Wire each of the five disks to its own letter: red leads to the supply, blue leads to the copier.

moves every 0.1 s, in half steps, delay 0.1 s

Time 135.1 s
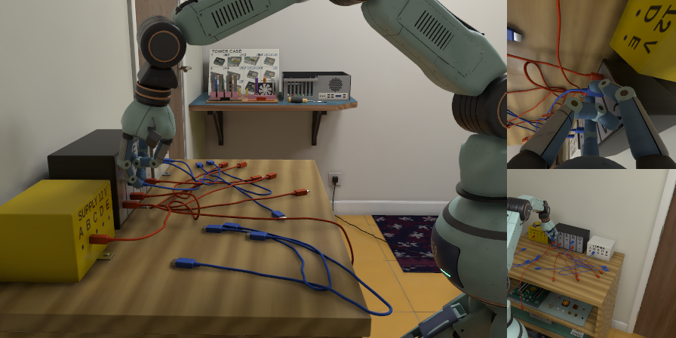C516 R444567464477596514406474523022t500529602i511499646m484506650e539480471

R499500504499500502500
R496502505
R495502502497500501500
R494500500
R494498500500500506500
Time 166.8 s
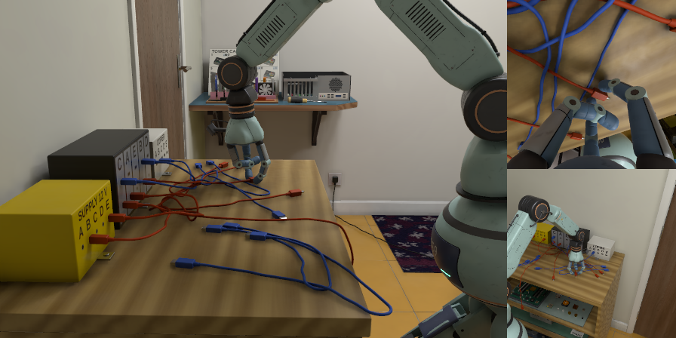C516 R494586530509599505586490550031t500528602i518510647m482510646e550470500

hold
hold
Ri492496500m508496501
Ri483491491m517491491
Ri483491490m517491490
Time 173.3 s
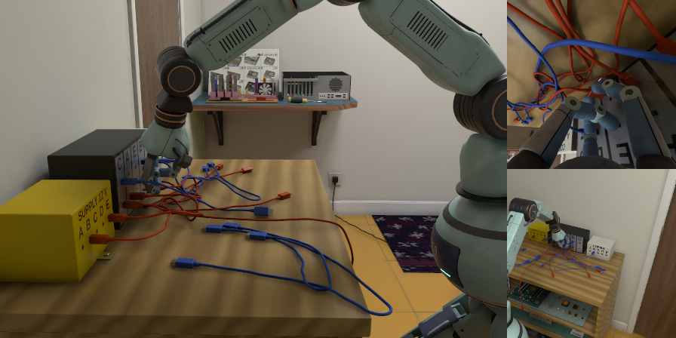C516 R447578488476594524403477493018t500528601i512502643m489502643e539479478

R489500500501506515500
R491500501500504511500t500500499
R491498501
R491500501
R493500502
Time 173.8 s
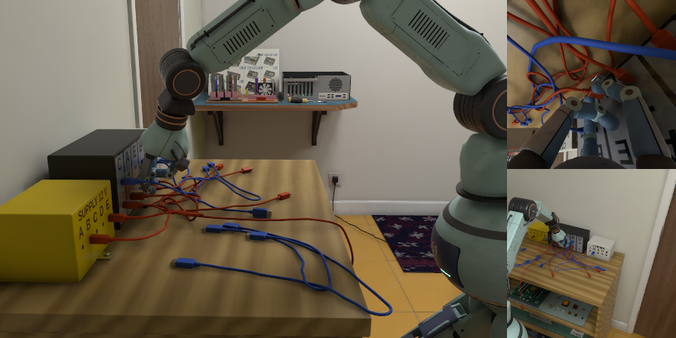C516 R445578488470592526405470496018t500528601i512502643m489502643e539479478

R494500500500500504500
R494502500500500506500
R492502499500500511500
R491502501501500513500
R494500500501500509500
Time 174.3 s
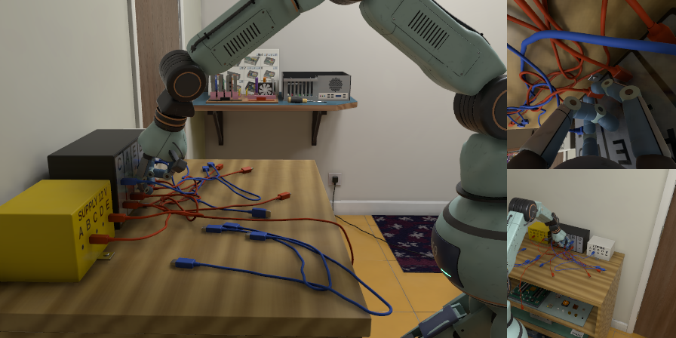C516 R443578489466590526406465496018t500528601i512501643m489502643e539479478

hold
R496500499499500502500
hold
hold
R493500502500500511500
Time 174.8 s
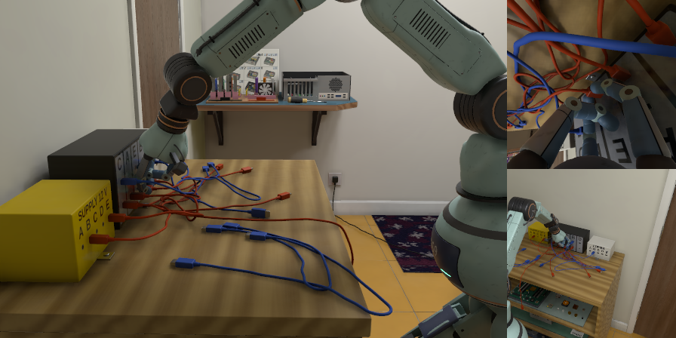C516 R443579489462589526408462496018t500528601i512500642m489501642e540478478

R489502502501500520500
R487502501501500520500
R485502499502500518500
R488500498499500513500
R492500499
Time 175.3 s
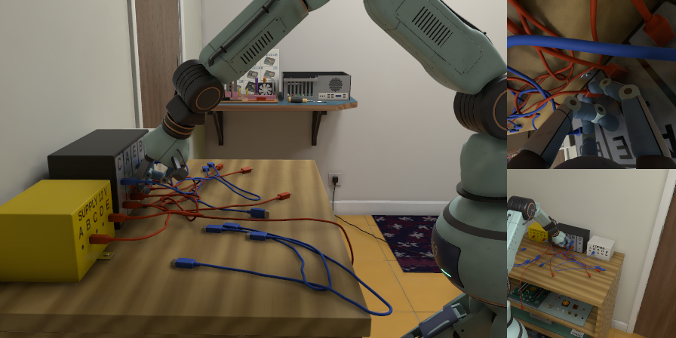C516 R441579489451583527414450496018t500528601i512497641m489499641e541476478

R497502501
R502502501
R506502500
R509502499
R507502498
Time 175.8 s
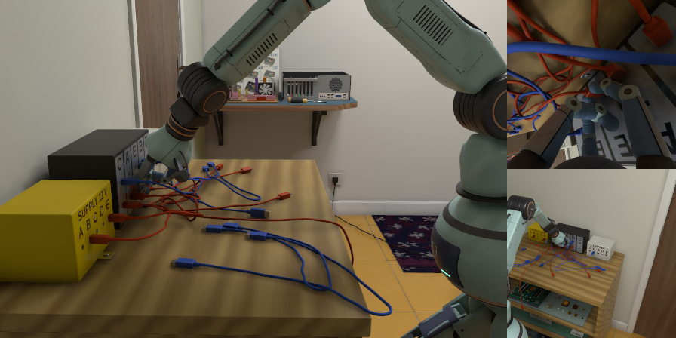C516 R442579489449582526415448496018t500528601i512499642m489500642e542475478

hold
hold
hold
Rt500500502i508505499m492504499
hold
Ri508504498m492504498
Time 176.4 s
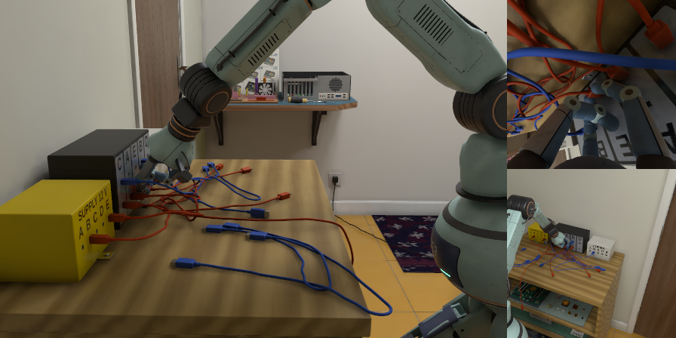C516 R442579489449582526415448496019t500528601i512502642m488503642e543475478

Rt500500499i509504499m491505499
Rt500500498i510505500m497502501
Ri513506502m500501502
Ri516507504m503499503
Ri513503505
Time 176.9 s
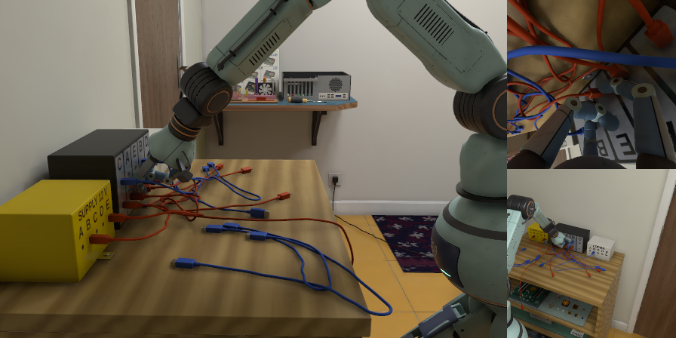C516 R443579489448581526415447496034t500528601i522509640m479508642e543475478

Rt500500501i507498504m502499500
Ri501493503
Rt500500502i497489502
Ri494487499
R501502498i492487496
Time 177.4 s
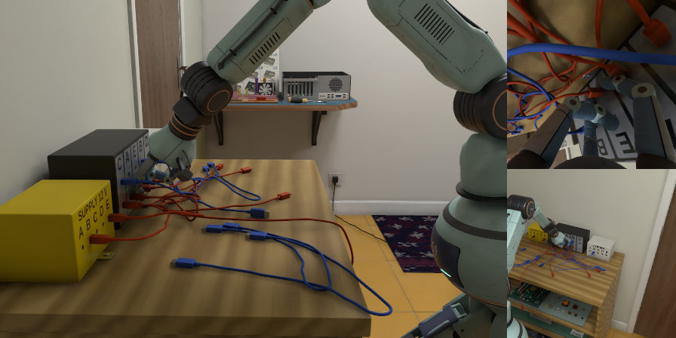C516 R443578489448581526415447497033t500528602i524509645m482507643e543474478

R505490493i493490493
R505468487i501499496
R508440484i503508500
R510422491498502499500i503511505m502501502
R513430527496516494500i500508505m503501503
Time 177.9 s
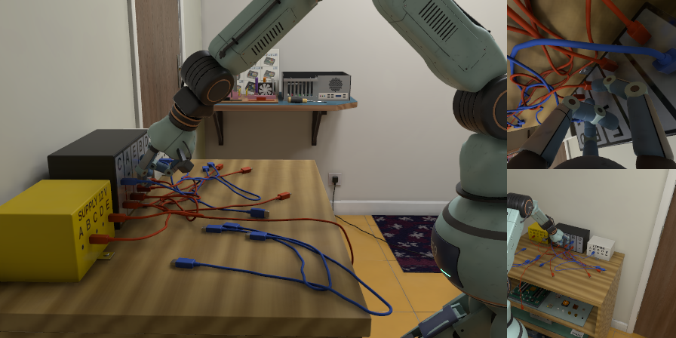C516 R444571486448581526415447496028t500528603i518501640m482507643e547471477

R520454565492534488500i499505504
R525476587483542487500t500500499i499503503m502500502
R528490601478544490500
R529498603479544492500
R527500602480546490500
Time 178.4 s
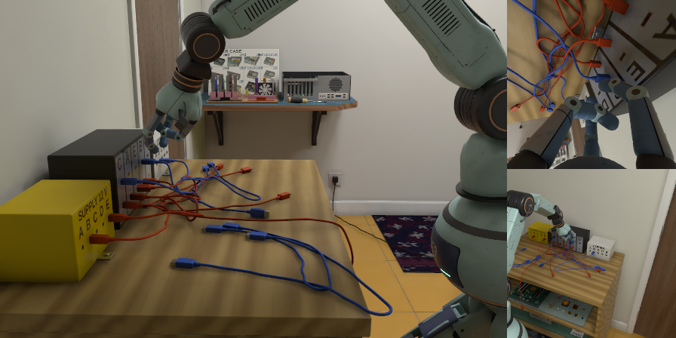C516 R450560504464589529414456527029t500528602i519510646m484508646e551467484

R527500602478546490500t500500501
R528498605479544492500
R530500606479546492500
R529500603480546490500
R528500605478546490500
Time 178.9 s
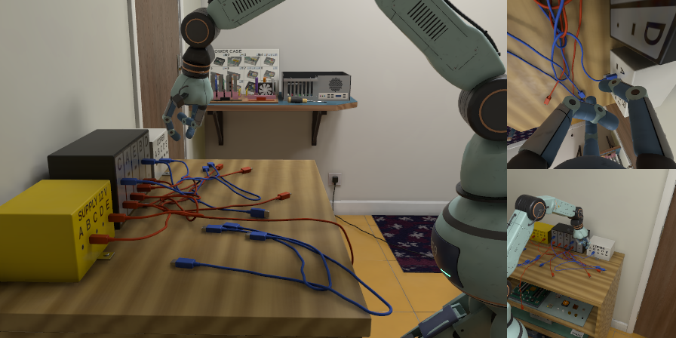C516 R459560532482596521433473569029t500528603i518511646m484508647e548471496

R528500605478544491500
R528500601479542492500
R526500594482540491500
R520502570488530493500
R514502546493520497500
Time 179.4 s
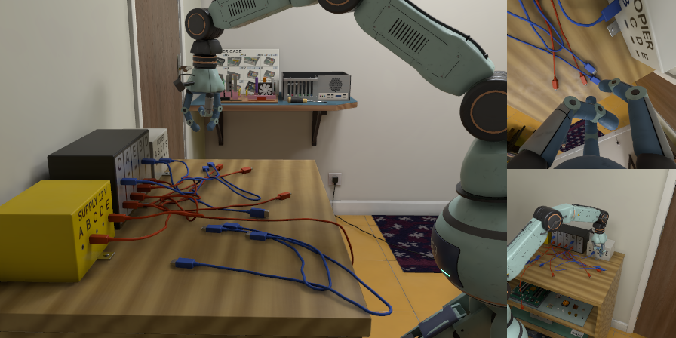C516 R467560559497600505466494594029t500528603i518511646m484508647e543483514

R508500524496510499500
hold
hold
hold
Rm497502500
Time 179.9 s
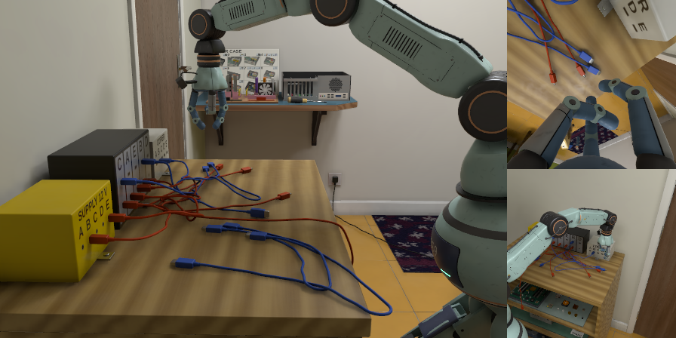C516 R469560566499600501474498597029t500528603i518511646m484508647e542487519

hold
Rm498502500
hold
hold
hold
hold
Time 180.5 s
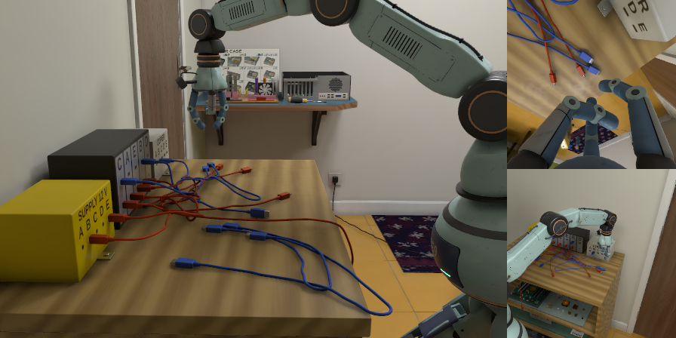C516 R469560566499600501474498597031t500528603i518511646m482510647e542487519

hold
hold
R498514493500504500500
R496528483500506500500
R491546473500508500500
R489558466500510500500
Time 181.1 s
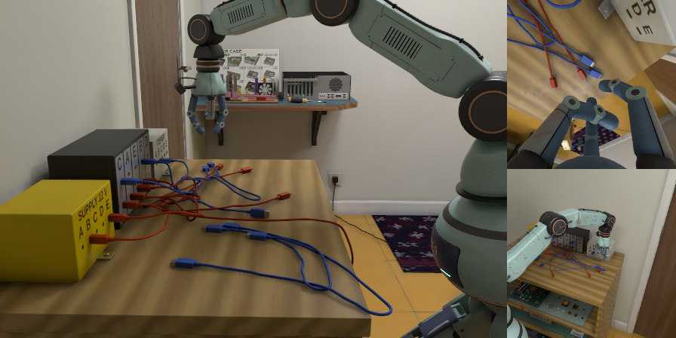C516 R468564563499600502477498597031t500528603i518511646m482510647e542487518

R490560464500510500500
R492556469498508499500
R495550479498506499500
R497544486
R499530491
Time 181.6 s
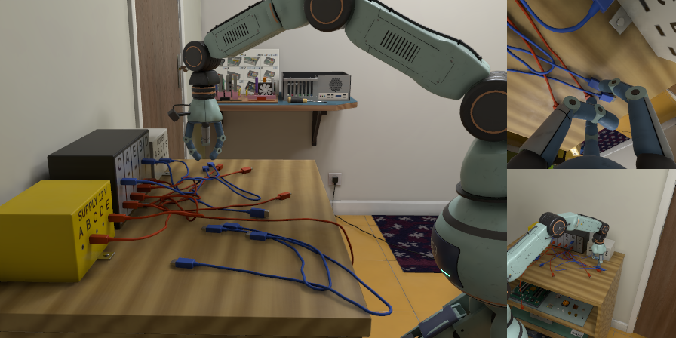C516 R466580555500600501485499599031t500528603i518511646m482510647e539490516

R500522496
R493512497
R488506498
R490506498
R496508499
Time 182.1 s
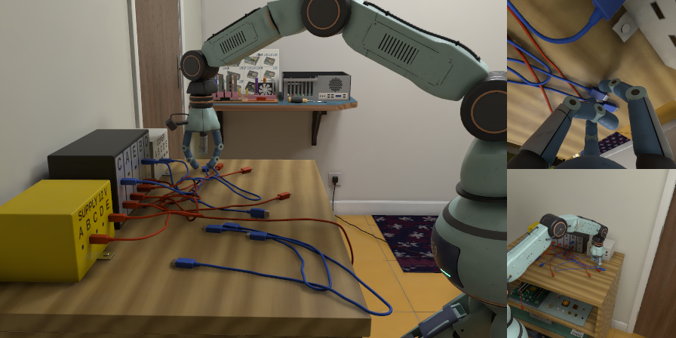C516 R464584554500600501485499599031t500528603i518511646m482510647e537493515

R501510498
R503510499
Rm500501501
R500508500500500500500
hold
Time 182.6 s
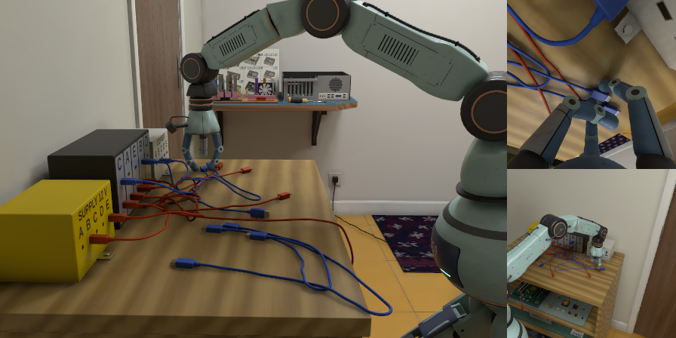C516 R464586554500600501485499599031t500528603i518511646m482511647e536493515

R500502500
Rm499500500
R500500500500498500500
R502500501500492500500m498500500
R503498499500490500500m499500500
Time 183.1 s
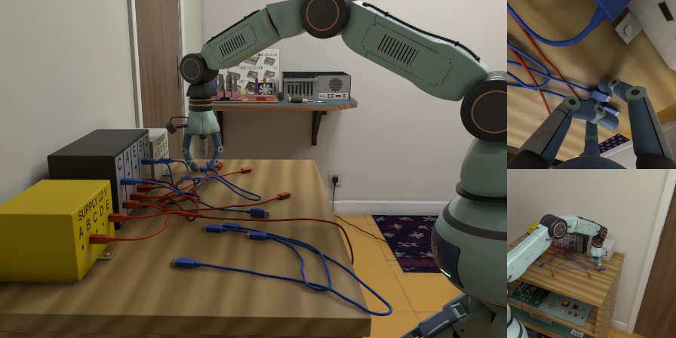C516 R464586554500600501483499599031t500528603i518511646m482510646e536493515

hold
R500500500
hold
hold
Ri497498500m503498500
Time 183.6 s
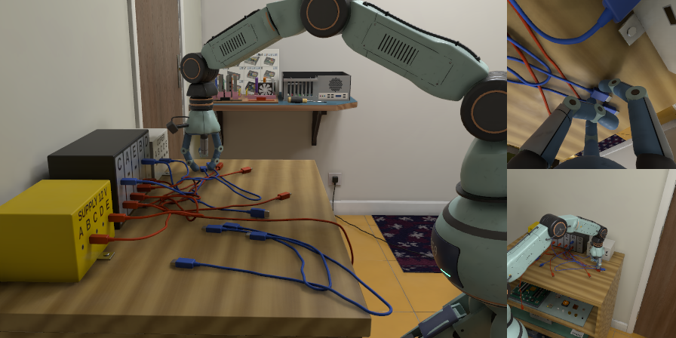C516 R464585554500600501480499598031t500528603i518511646m482510646e536493515

Ri491495500m509495500
Ri490495500m510495500
Ri489494498m510495499
Ri488494497m512494497
Ri486494495m514495495
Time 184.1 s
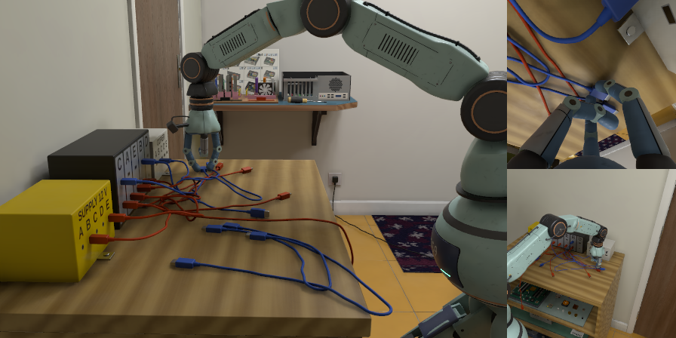C516 R464585554500600501480499598024t500528603i514506648m486506648e537493515

Ri486496495
Ri486498495m514498495
hold
hold
hold
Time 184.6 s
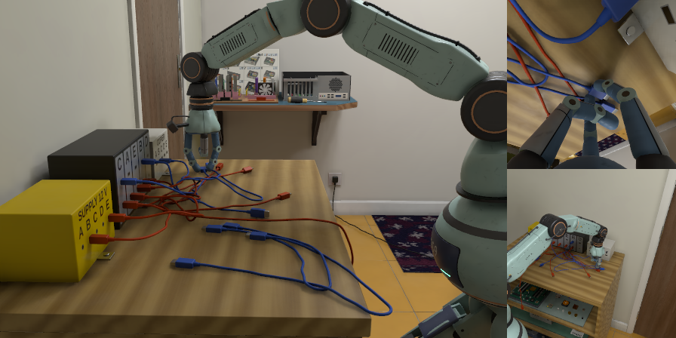C516 R464585554500600501480499598022t500528603i514505649m486505649e537493515

R501488496
R500468494
R497448486500496500500
R494438481502490501500
R490452477504472500500
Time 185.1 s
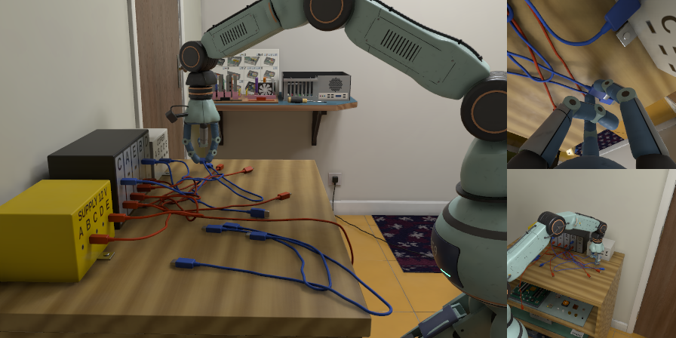C516 R464577552500600501478499597022t500528603i514504649m486505649e538490514

R485472471505450498500
R481488465507438498500
R478492462509434499500
R477494459510434502500
R477498459507434503500
